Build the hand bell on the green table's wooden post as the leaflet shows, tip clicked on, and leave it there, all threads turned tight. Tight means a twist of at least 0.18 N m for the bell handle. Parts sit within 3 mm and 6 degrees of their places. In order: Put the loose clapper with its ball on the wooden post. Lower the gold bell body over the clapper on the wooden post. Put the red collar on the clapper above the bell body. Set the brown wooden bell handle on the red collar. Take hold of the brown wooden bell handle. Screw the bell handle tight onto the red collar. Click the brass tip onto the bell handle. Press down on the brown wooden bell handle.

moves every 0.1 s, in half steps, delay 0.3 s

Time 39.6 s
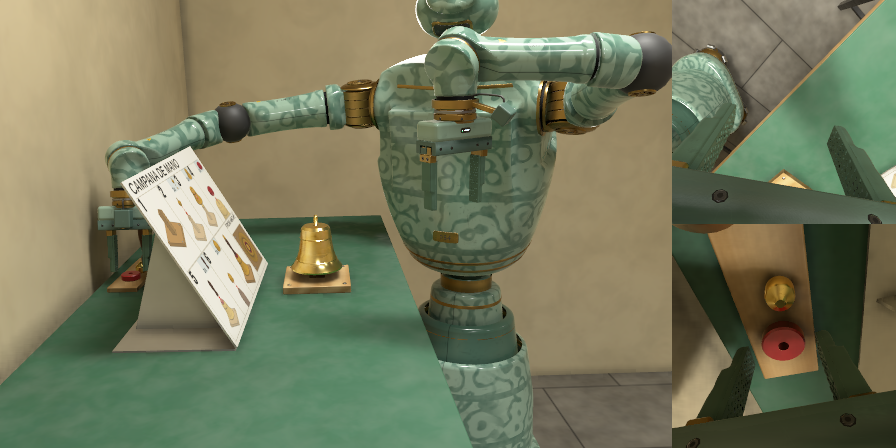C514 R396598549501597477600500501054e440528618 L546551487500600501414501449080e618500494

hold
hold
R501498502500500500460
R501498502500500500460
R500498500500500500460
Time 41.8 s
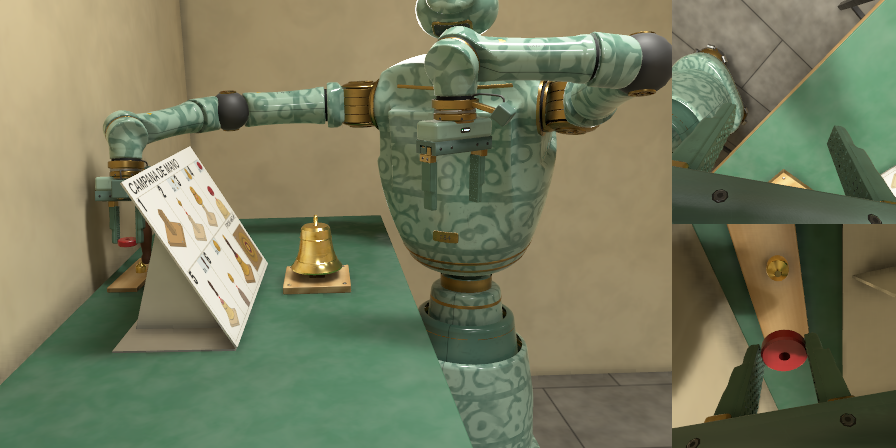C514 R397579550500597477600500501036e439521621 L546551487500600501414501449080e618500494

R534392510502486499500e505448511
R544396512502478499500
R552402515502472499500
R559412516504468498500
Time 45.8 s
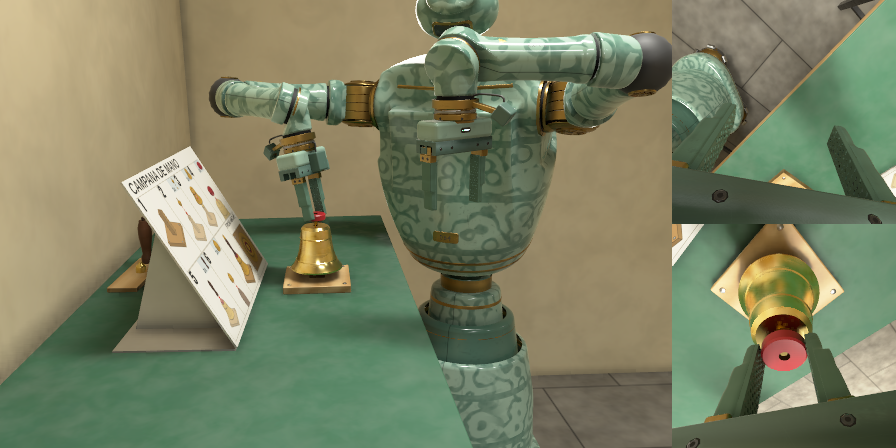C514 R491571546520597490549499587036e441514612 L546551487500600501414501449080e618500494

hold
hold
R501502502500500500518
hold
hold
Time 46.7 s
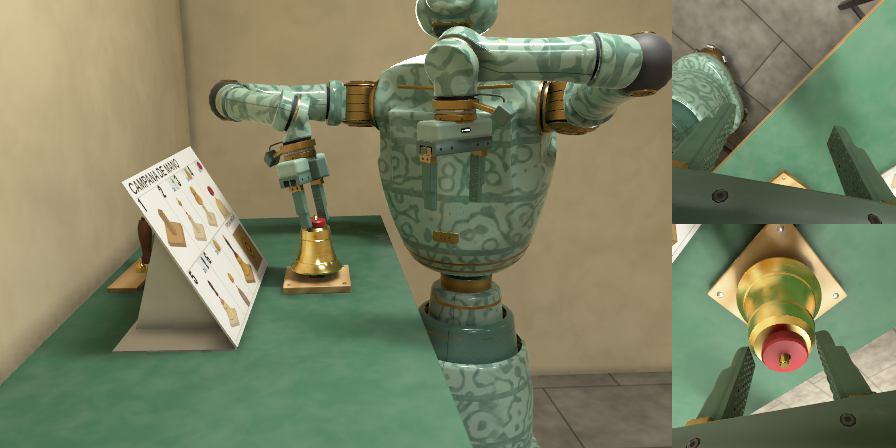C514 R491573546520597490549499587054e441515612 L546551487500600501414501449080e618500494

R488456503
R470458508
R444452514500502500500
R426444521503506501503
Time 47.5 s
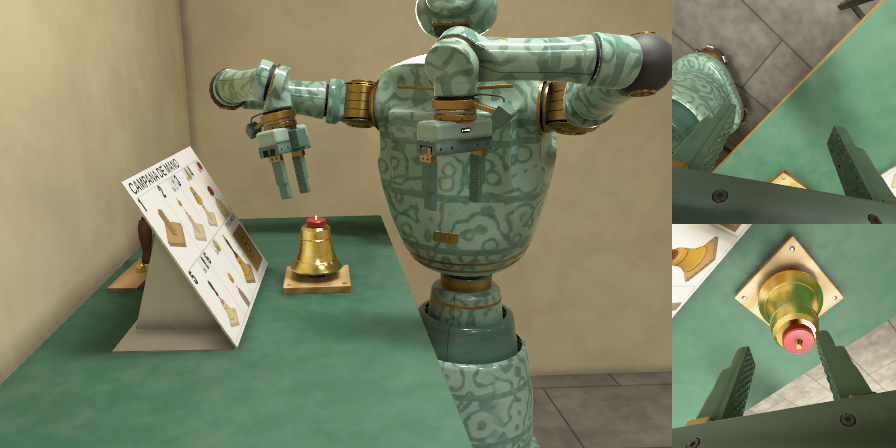C514 R480558549520597490551499586057e440509620 L546551487500600501414501449080e618500494

R418440538509526505500
R417442540507526505500e507474532
R416444543507526505500
R416448548507526505500
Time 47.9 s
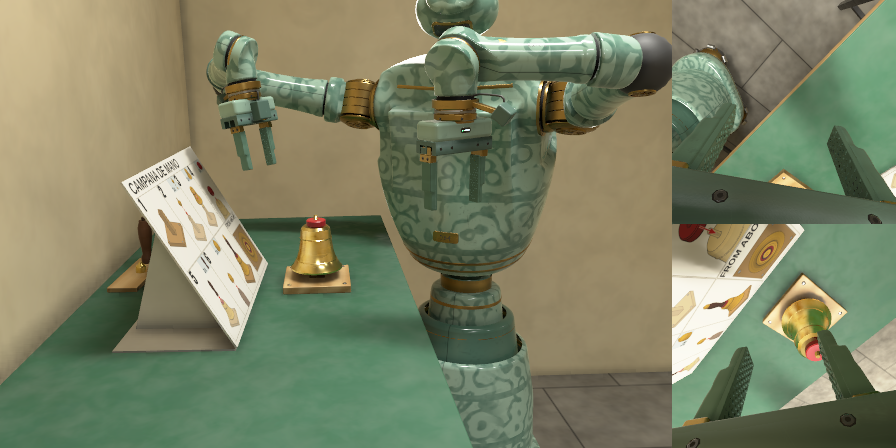C514 R462544555517598491562496578057e440505630 L546551487500600501414501449080e618500494

R415454548509526505500
R410464548508526507500
R409476547508524507500
R412492543507524505500
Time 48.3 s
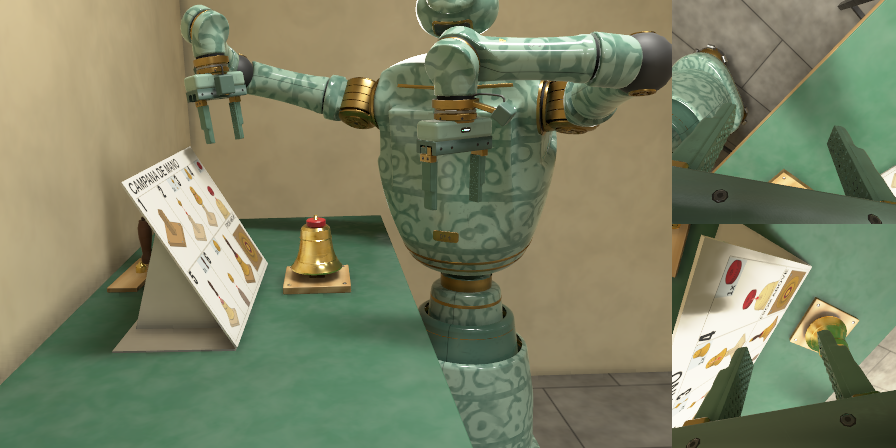C514 R444532564513599493576495565057e441501637 L546551487500600501414501449080e618500494

R415508535505522506500
R417528527505522506500
R420548519505522506500
R426564512506524508500
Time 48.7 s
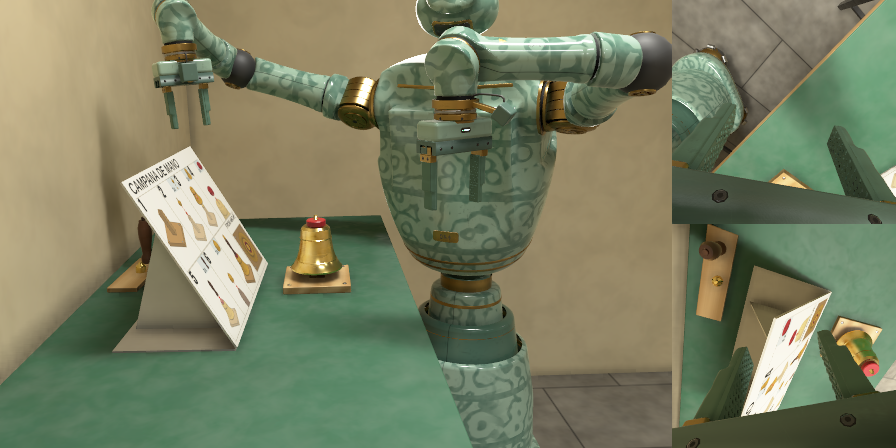C514 R425527573509600496587494550057e442498640 L546551487500600501414501449080e618500494

R433578508506524508500
R442588504504522507500
R453596501504520507500
R466598499503516505500
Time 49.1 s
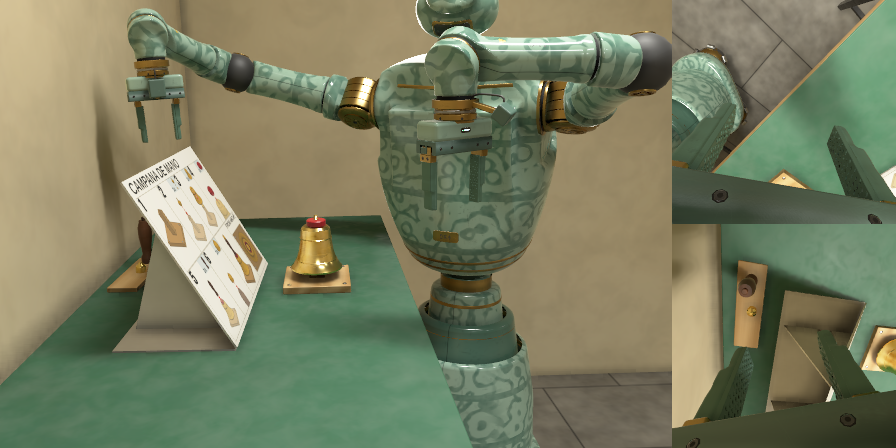C514 R409536578505600498594496535057e441501639 L546551487500600501414501449080e618500494

R479598499502510504500
R489584501
R496562502
R500536500499500503500
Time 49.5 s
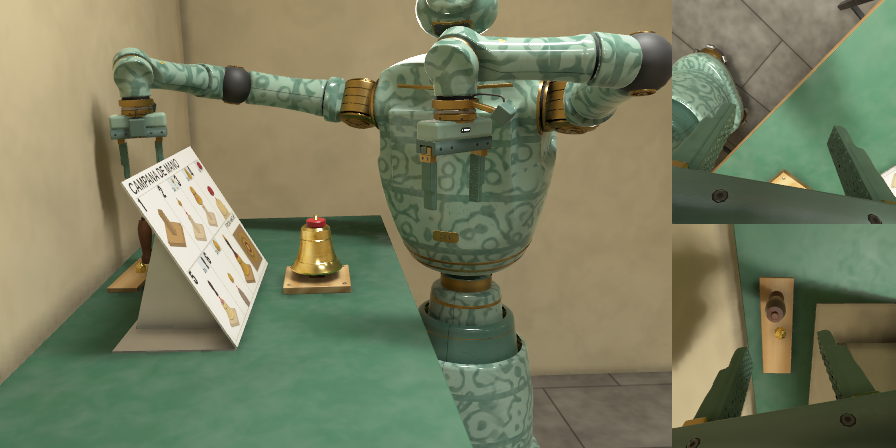C514 R398556578501600500598499521057e440508636 L546551487500600501414501449080e618500494

R500514500
hold
hold
R500522500
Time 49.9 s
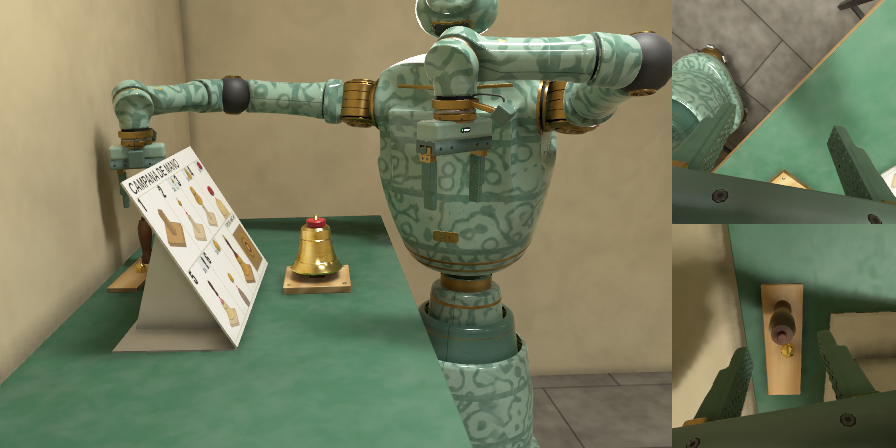C514 R397570578500600500598500519057e439514636 L546551487500600501414501449080e618500494

R499546498
R499562498
R500562500
R500548500
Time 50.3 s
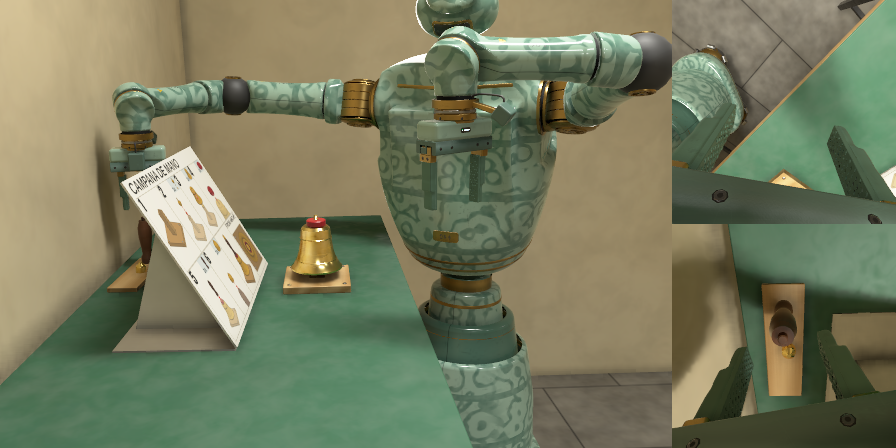C514 R397572578500600500598500519057e439514636 L546551487500600501414501449080e618500494

R500532500
R500514500
R501504502
hold
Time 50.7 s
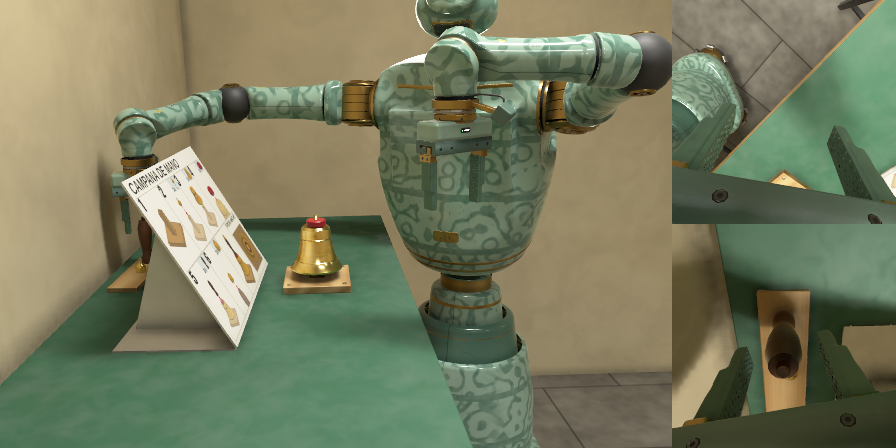C514 R397585577500600500598500519057e439519635 L546551487500600501414501449080e618500494

R501498502500500500460
R501498502500500500460
R500498500500500500460
R500498500500500500490
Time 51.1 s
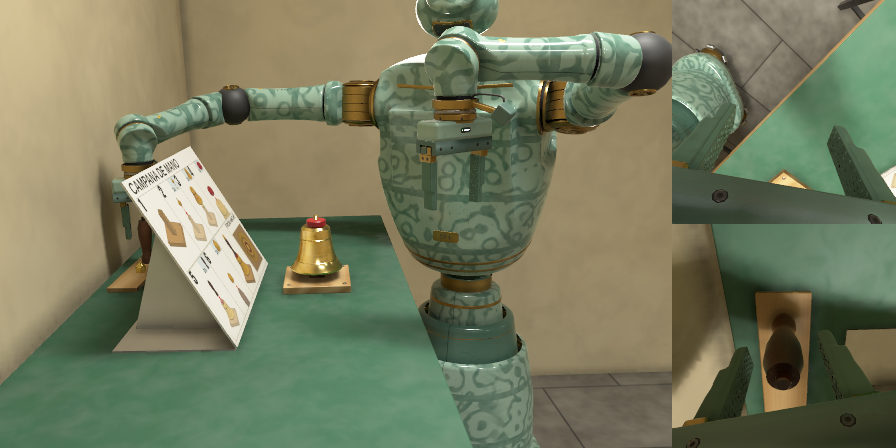C514 R397587577500600500598500519057e439519635 L546551487500600501414501449080e618500494

R500488500500500500490
R501470502500500500490
R503460501
R503460501
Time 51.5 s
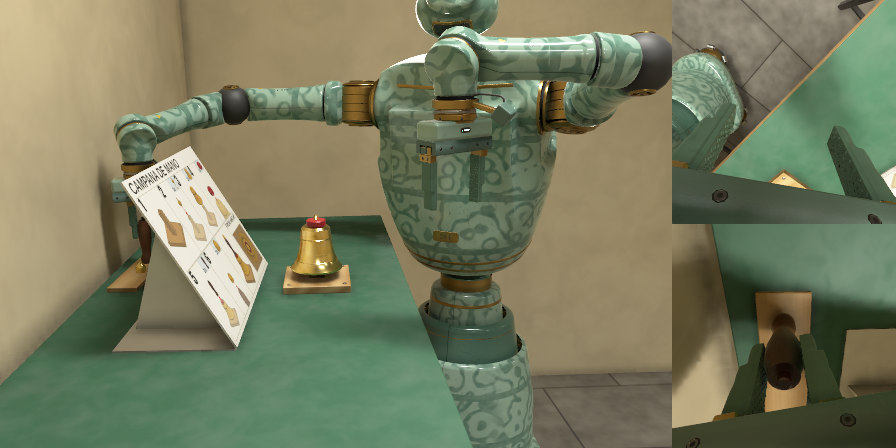C514 R397586577500600500598500519028e439519635 L546551487500600501414501449080e618500494

R500470500
R500484500
hold
hold
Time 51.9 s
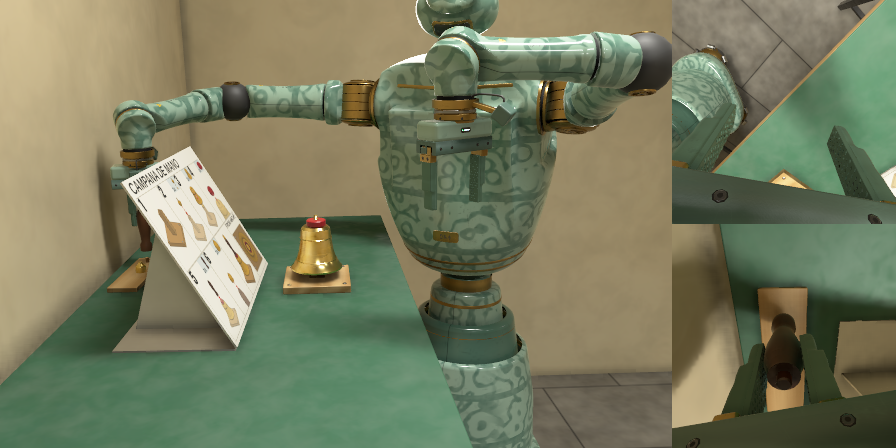C514 R397579577500600500598500519028e439517636 L546551487500600501414501449080e618500494

R503474501
R503446501
R504418500500496500500e504464503
R510402497500490500500
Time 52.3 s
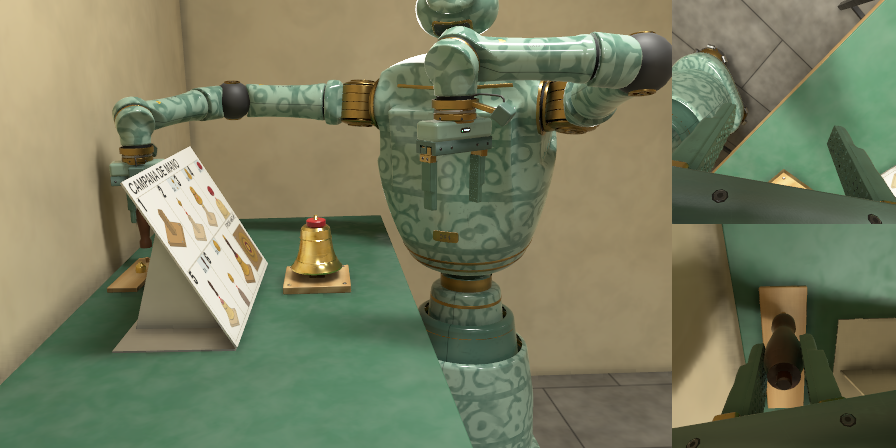C514 R397577577500600501598500519028e439517636 L546551487500600501414501449080e618500494

R513392496500480500500
R518392496500470500500
R522394494500458500500
R527396491502450499500
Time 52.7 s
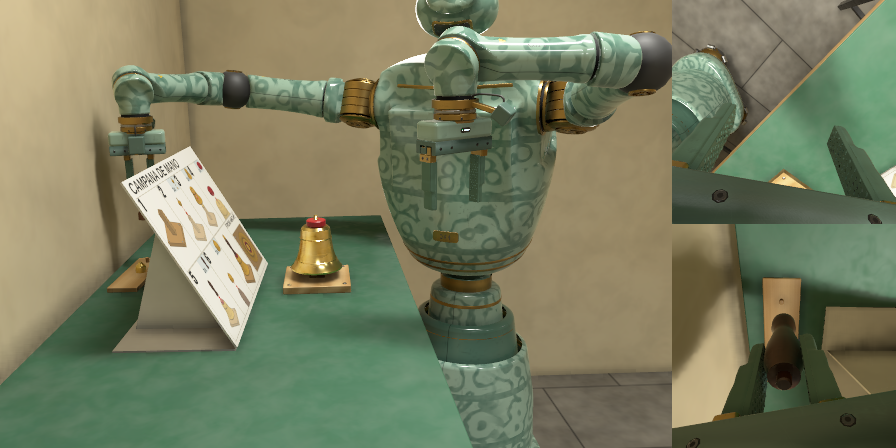C514 R398559577500600500597500524028e440510636 L546551487500600501414501449080e618500494

R533400490502446499500
R539408488502446499500
R545418487500448500500
R548428485500452500500
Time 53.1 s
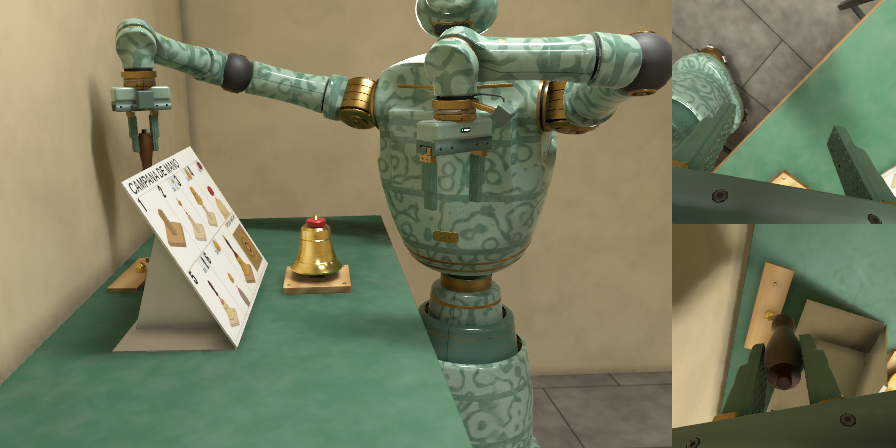C514 R403537575500600500584500554028e441501635 L546551487500600501414501449080e618500494

R553442485500456500500
R554454483502458499500
R559468480502460499500
R564480480499460498500
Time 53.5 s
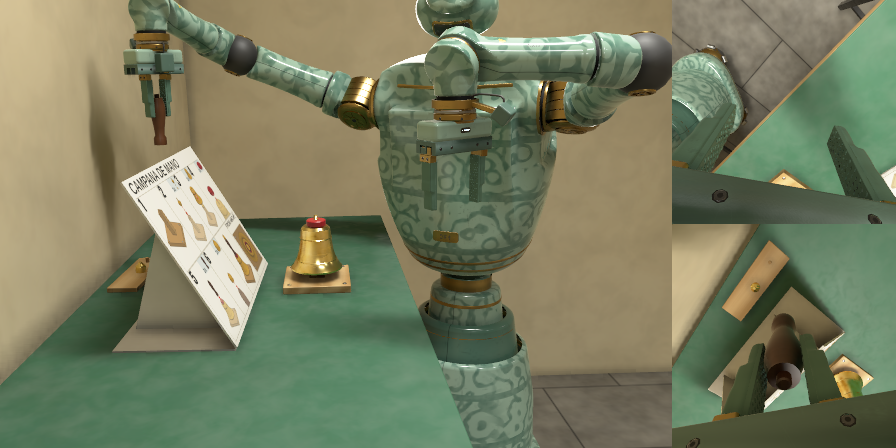C514 R412520572500600500559500581028e444490633 L546551487500600501414501449080e618500494

R571492476499458498500
R576502474500456500500
R583516470500450500500
R591528467499444498500
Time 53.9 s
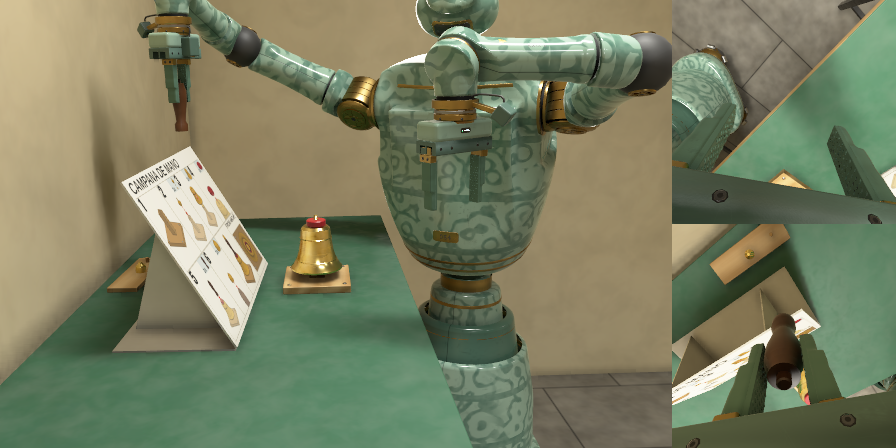C514 R425514568500600500532500595028e447486632 L546551487500600501414501449080e618500494

R592538464499442498500
R592544464499442498500
R589548463499440498500
R589550463499440498500
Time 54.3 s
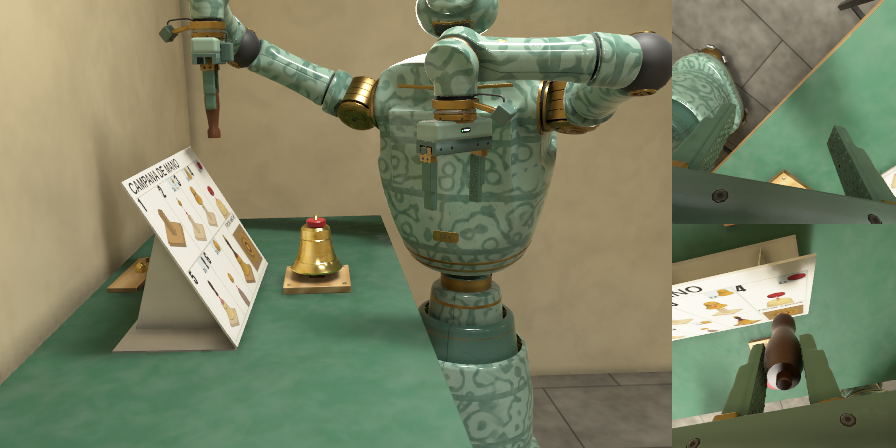C514 R444518561499600501493499600028e446486630 L546551487500600501414501449080e618500494

R589554463499442498500
R586556462499444498500
R584558463499452498500
R582558462499462498500
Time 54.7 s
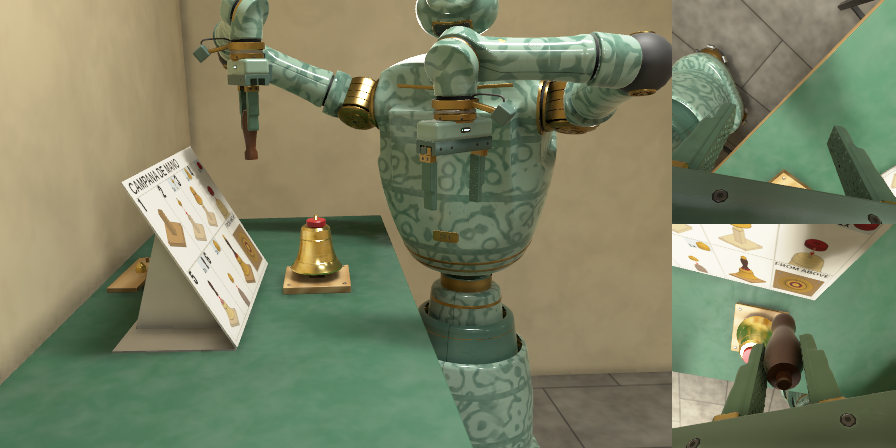C514 R463529554499600501451499587028e445488623 L546551487500600501414501449080e618500494

R576558465499474498500
R566554470499486498500
R544544481499494498500
R520534490
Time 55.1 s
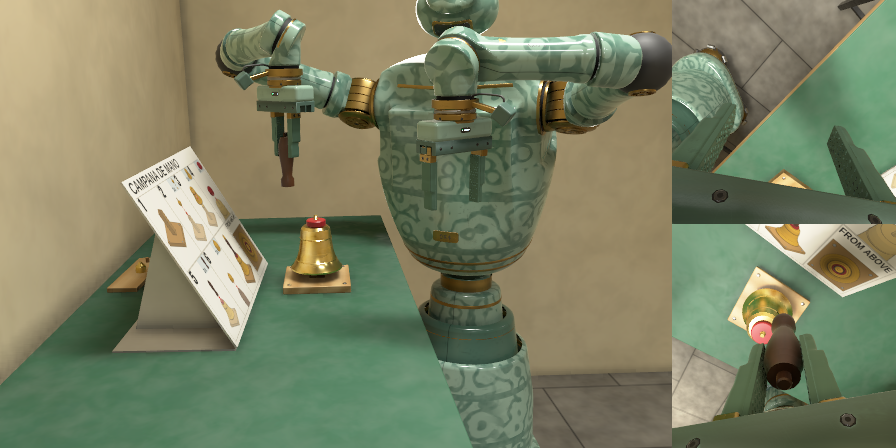C514 R480541546500600501426499567028e446491611 L546551487500600501414501449080e618500494

R505520497
hold
hold
hold
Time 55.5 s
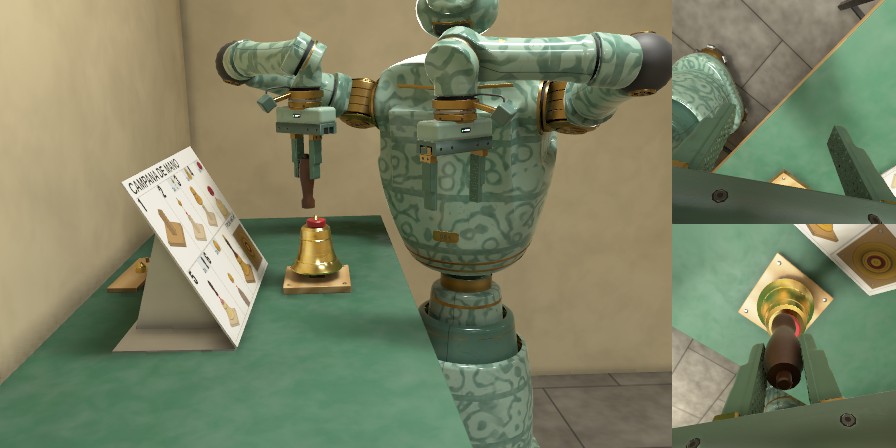C514 R488550543500600501422500563028e448495603 L546551487500600501414501449080e618500494

R511502513499500503500
R520508523
R519512520
R510516511
R504516505
